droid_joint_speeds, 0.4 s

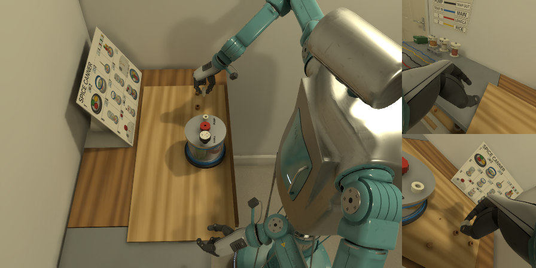R joints 11 94 -41 122 37 -35 62, 375 -420 152, 0 -1 -100, 100 -2 0, 4, tips 15 33 124, 16 59 125, 7 45 63. L joints 21 51 -76 133 -33 -80 156, 376 162 150, 62 -53 -57, -64 -76 0, 20, tips 15 -23 124, 15 -71 125, 7 -43 74. Torso joints 438. Base. Camera 385 593 1180, 0 -62 -79, -100 1 -1

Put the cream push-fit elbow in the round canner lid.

[0.23, -0.47, 0.21, 0.57, -0.07, -1.05, 0.11, 1.00, 0.000, 0.000, 0.000, 0.000, 0.000, 0.000, 0.000, 0.000, 0.000, 0.00, 0.00, 0.00, 0.00, 0.00, 0.00, 0.00, 0.80, 0.000, 0.000, 0.000, 0.000, 0.000, 0.000, 0.000, 0.000, 0.000, 0.000, 0.000, 0.000, 0.000]
